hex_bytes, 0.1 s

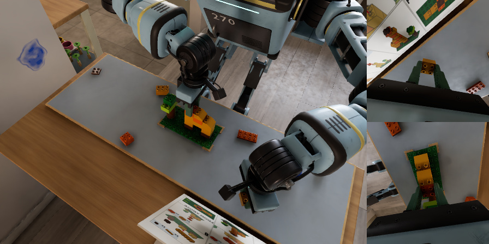R 32 548 429, 0 100 1, -52 1 -85, 30. L 171 594 172, 0 100 0, -13 0 99, 30. Base. Camera 660, 1 82 57, 100 -1 0

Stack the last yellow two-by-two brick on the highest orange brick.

800800800800800800FF5800800800800800800FFF800800800
